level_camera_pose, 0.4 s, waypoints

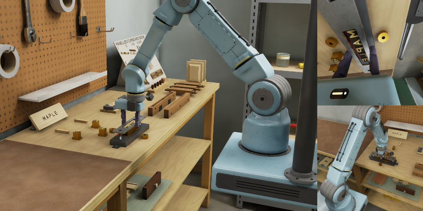R -79 496 1455, 0 100 -2, 94 -1 -35, 44. Base. Camera 551, 0 28 96, 100 -1 0
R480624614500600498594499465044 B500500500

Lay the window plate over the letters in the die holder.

R480626614500600498593499464031
